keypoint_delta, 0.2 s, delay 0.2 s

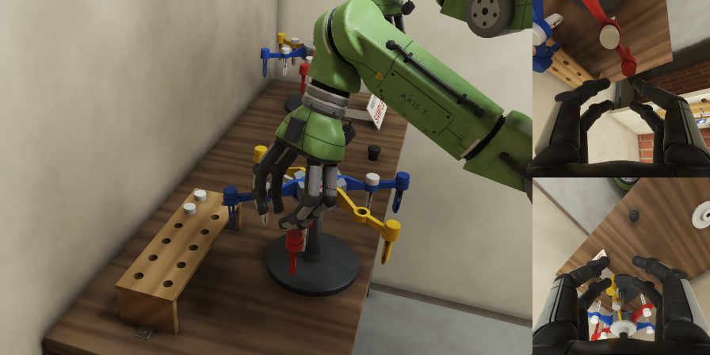R 275 412 1244, 0 100 0, -86 0 -51, 29, tips 18 -23 146, 18 23 146, -18 23 146, -18 -23 147. L 37 433 613, -30 92 -25, 67 2 -74, 31, tips 18 24 147, 18 -23 147, -18 -21 146, -18 21 146. Base. Camera 647, 2 52 85, 100 -3 0

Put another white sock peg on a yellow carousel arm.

R499500500497501499504501503t500500500i500500500m500500500r500500500 L431491576478497504493498525t500500500i500499500m500497501r500502500 B500500500
